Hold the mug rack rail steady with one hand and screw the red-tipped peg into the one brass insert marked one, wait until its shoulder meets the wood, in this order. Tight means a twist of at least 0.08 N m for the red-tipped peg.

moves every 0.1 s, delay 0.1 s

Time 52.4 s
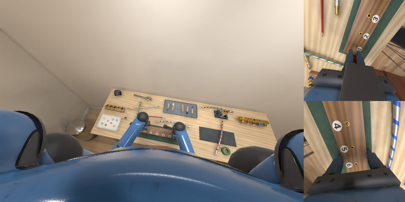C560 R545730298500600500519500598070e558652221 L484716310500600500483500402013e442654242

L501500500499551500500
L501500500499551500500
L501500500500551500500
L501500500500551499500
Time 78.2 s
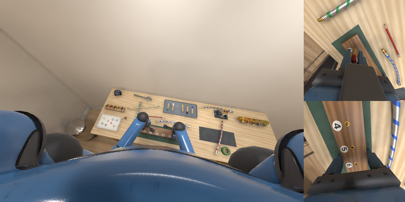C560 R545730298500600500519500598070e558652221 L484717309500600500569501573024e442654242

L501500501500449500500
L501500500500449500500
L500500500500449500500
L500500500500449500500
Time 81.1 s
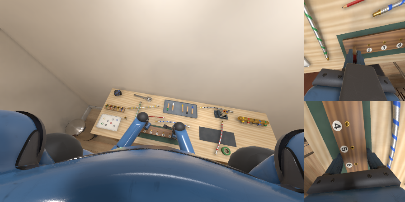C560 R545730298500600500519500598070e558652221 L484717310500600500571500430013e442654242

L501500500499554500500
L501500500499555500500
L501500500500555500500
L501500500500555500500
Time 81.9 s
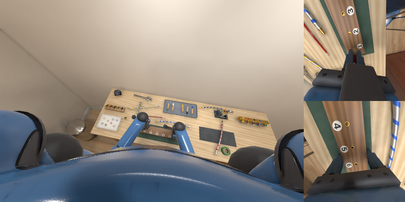C560 R545730298500600500519500598070e558652221 L484717310500600500423500436013e442654242

L501500500500555500500
L501500500500555500500
L501500500500551500515
L501500500500534500511
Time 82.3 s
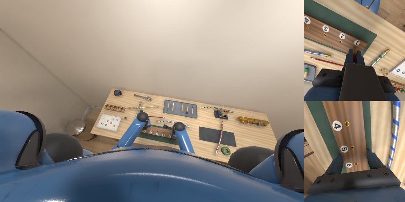C560 R545730298500600500519500598070e558652221 L484717310500600500401500514013e442654242

L501500500500515500500
L500500500500505500500
hold
hold
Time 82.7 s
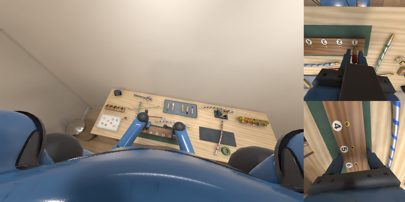C560 R545730298500600500519500598070e558652221 L484717310500600500407500536024e442654242

hold
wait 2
L501500500500478500500
L500500500500455500500
L500500501500448500500
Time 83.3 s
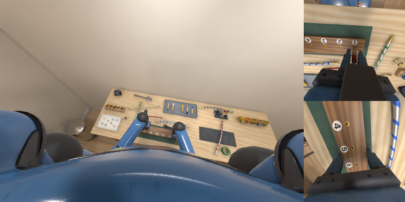C560 R545730298500600500519500598070e558652221 L484717309500600500401500514024e442654242

L500499501500448500500
L500499500500447500500
L500500500500447500500
L501501500500448500500
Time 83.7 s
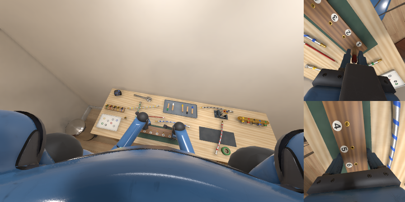C560 R545730298500600500519500598070e558652221 L484717310500600500422500438024e442654242

L501500500500448500500
L500500500500447500500
L500500501499447500500
L500500501499448500500
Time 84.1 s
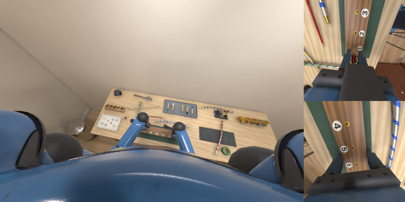C560 R545730298500600500519500598070e558652221 L484717309500600500490500400024e442654242

L500500500500448500500
L500500500500447500500
L500500500500447500500
L500500500500448501500
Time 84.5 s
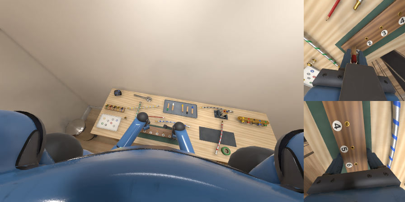C560 R545730298500600500519500598070e558652221 L484717310500600500565500424024e442654242

L500500500500448501500
L501499501500448500500
L500500501500447500500
L500500500500447500500
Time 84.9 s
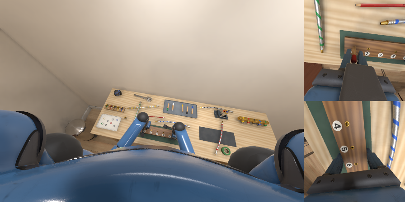C560 R545730298500600500519500598070e558652221 L484717310500600500600500494024e442654242

L500500500500448500500
L500500500500448500500
L500500500500447500500
L500500500500447500500
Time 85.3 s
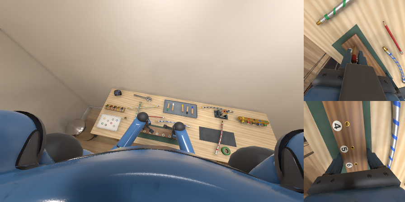C560 R545730298500600500519500598070e558652221 L484717309500600500574500568024e442654242

L500500501500448500500
L501500501500448500500
L501500500500448500500
L500500500500448500500
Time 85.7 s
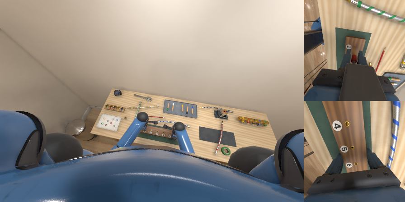C560 R545730298500600500519500598070e558652221 L484717310500600499503501600024e442654242

L500500500500450500476
L500500500500467500500
L500500500500485500500
hold
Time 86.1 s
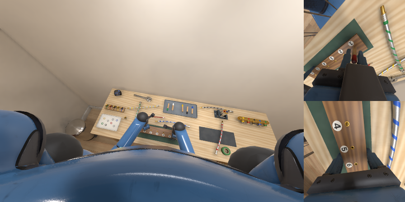C560 R545730298500600500519500598070e558652221 L484717309500600500446501584016e442654242

hold
hold
hold
L501500500500522500500
L501500500500544500500
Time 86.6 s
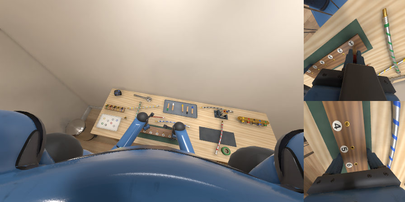C560 R545730298500600500519500598070e558652221 L484717309500600500448500585013e442654242

L501500500500552500500
L501500500500553500500
L501500500500553500500
L501500500500553500500
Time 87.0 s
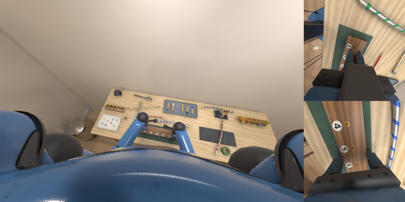C560 R545730298500600500519500598070e558652221 L484717309500600500524500597013e442654242

L501499500500553500500
L501499501500552500500
L501500501500552500500
L501499501500553500500
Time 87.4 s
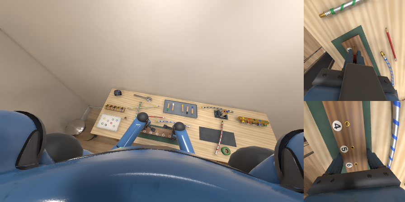C560 R545730298500600500519500598070e558652221 L484717309500600500586500551013e442654242

L501499500500553500500
L501499500500553500500
L501499500500552500500
L501499500499552500500
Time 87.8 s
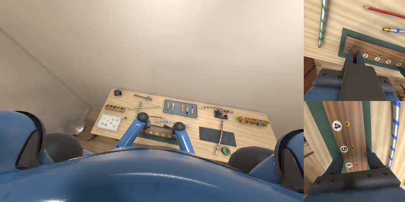C560 R545730298500600500519500598070e558652221 L484717309500600500596500473013e442654242

L501499500499553500500
L501499500500553499500
L501499500500553500500
L501499500500553500500
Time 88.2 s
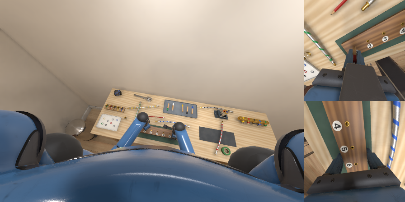C560 R545730298500600500519500598070e558652221 L484717309500600500547500412013e442654242

L501499500499553500500
L500500500500553500500
L500500500500553500500
L500500500500553500500
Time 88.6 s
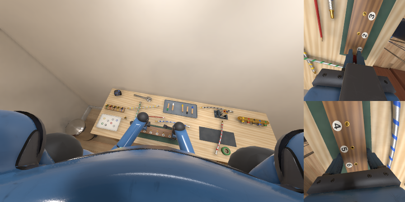C560 R545730298500600500519500598070e558652221 L484717309500600500469500405013e442654242

L500500501500553500500
L500500501500553500500
L500500501500553500500
L500500500500553500500
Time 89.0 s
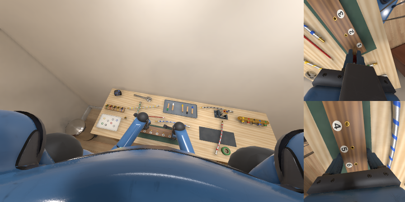C559 R545726302500600500520500598070e557648225 L484713314500600500410500456013e441650247

L500500500499553500500
L500500500499550500515
L501500501500534500511
L501500500500516500500
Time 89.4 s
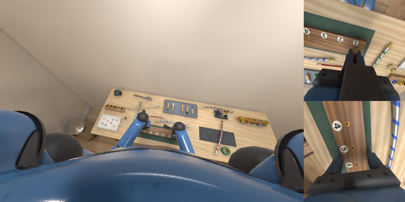C560 R545730298500600500519500598070e558652221 L484717310500600499404500528013e442654242

hold
hold
hold
hold
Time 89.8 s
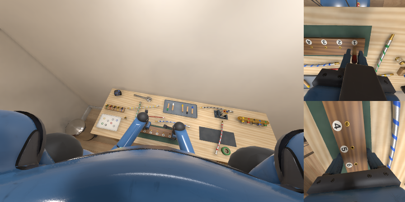C560 R545730298500600500519500598070e558652221 L484717309500600500407500536024e442654242

hold
hold
R500500500
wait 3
R500500500500500500524 L500495500500500500521
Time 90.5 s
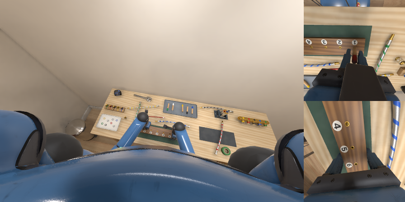C560 R545730298500600500519500598070e557652221 L484717309500600499407500536024e442654242

L499489500
L499485500
L499483500
L499479500500498500500
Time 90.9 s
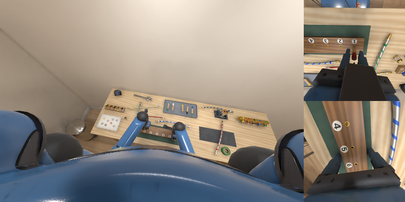C560 R545730298500600500519500598094e558652221 L484712309500600500407500536041e442654242

R500499500 L497475500500495500500
R500497500 L494471500500492500500
R501494500 L492469500500490500500
R501490500 L490474501500491500500
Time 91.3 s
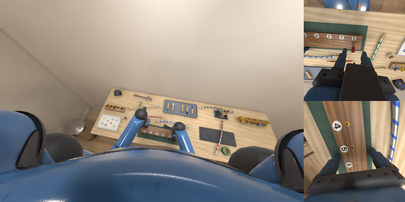C560 R545729298500600500519500598094e557652221 L482700309500600500404500527045e442654242

R501486499 L489481501500493500500
R501480499 L489488501499494501500
R502475500 L491493501499496501500
R504470500 L495497500500498500500
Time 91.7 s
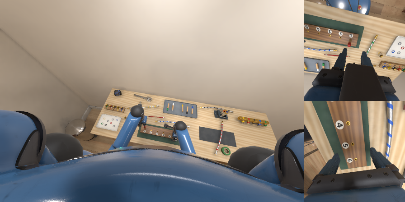C560 R545722297500600500519500598094e558652219 L477693310500600499401500517045e442654241

R507466500
R510468499
R510475499
R507487499
